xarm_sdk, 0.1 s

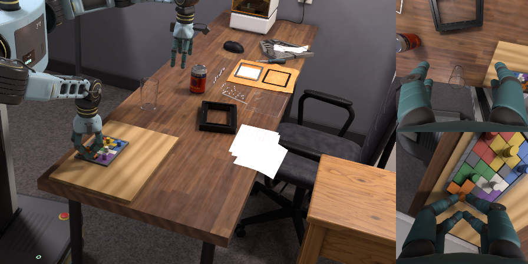R 361 -161 801, 0 0 -100, 89 46 0, 8, tips 18 -12 130, 19 12 130, -19 7 131, -19 -5 130. L 561 247 990, 0 0 -100, 0 -100 0, 112, tips 19 66 131, 19 -66 131, -19 -66 131, -19 66 131. Base. Camera 839 -1372 1659, -10 85 -51, 98 17 9
right.set_servo_cartesian([361.5, -161.0, 801.2, -179.9, 0.1, 117.1])
right.set_gripper_position(58)
right.move_thumb(18.4, -11.7, 130.1)
right.move_index(18.6, 12.2, 130.2)
right.move_middle(-18.6, 6.7, 130.5)
right.move_ring(-18.6, -4.6, 130.4)
left.set_servo_cartesian([561.2, 246.6, 990.0, -180.0, 0.1, 0.0])
left.set_gripper_position(850)
left.move_thumb(18.6, 66.1, 131.1)
left.move_index(18.6, -66.1, 131.1)
left.move_middle(-18.6, -66.1, 131.1)
left.move_ring(-18.6, 66.1, 131.0)
base.move(0.0, 0.0, 0.0)

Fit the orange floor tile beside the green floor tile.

right.set_servo_cartesian([361.3, -161.2, 799.7, -179.9, 0.1, 117.2])
right.set_gripper_position(0)
right.move_thumb(18.4, -4.9, 127.3)
right.move_index(18.6, 0.6, 125.7)
right.move_middle(-18.6, -4.4, 125.3)
right.move_ring(-18.6, 7.1, 124.4)
left.set_servo_cartesian([561.1, 246.5, 990.1, -180.0, 0.1, 0.0])
